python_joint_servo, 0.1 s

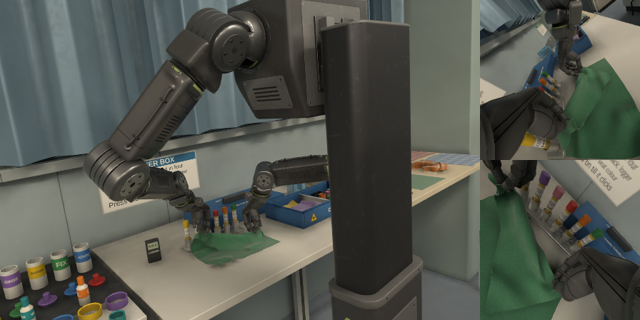R joints -5 14 -35 98 -7 -66 40, 364 -88 25, -21 0 -98, 98 0 -21, 0, tips 15 37 101, 17 50 105, 3 49 104, -11 46 102, -23 47 92. L joints 28 40 -69 95 58 -35 -24, 406 80 74, 1 -3 -100, -38 92 -4, 0, tips 12 -37 102, 17 -48 105, 3 -46 104, -11 -43 102, -23 -44 92. Torso joints 912. Base. Camera -464 632 473, 76 -63 -19, -65 -75 -10
right.servo_j([-0.082, 0.244, -0.616, 1.704, -0.124, -1.146, 0.701])
right.gripper.move(0.000)
right.move_thumb(0.015, 0.037, 0.101)
right.move_index(0.017, 0.050, 0.105)
right.move_middle(0.003, 0.049, 0.104)
right.move_ring(-0.011, 0.046, 0.102)
right.move_little(-0.023, 0.047, 0.092)
left.servo_j([0.492, 0.697, -1.199, 1.655, 1.016, -0.619, -0.421])
left.gripper.move(0.000)
left.move_thumb(0.012, -0.037, 0.102)
left.move_index(0.017, -0.048, 0.105)
left.move_middle(0.003, -0.046, 0.104)
left.move_ring(-0.011, -0.043, 0.102)
left.move_little(-0.023, -0.044, 0.092)
torso.move(0.912)
base.move(0.000, 0.000, 0.000)

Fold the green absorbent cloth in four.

right.move_thumb(0.015, 0.048, 0.096)
right.move_index(0.017, 0.039, 0.101)
right.move_middle(0.004, 0.045, 0.103)
left.servo_j([0.482, 0.704, -1.198, 1.668, 1.001, -0.616, -0.409])
left.gripper.move(0.001)
left.move_thumb(0.015, -0.050, 0.096)
left.move_index(0.017, -0.038, 0.101)
left.move_middle(0.003, -0.043, 0.103)
left.move_little(-0.023, -0.045, 0.092)
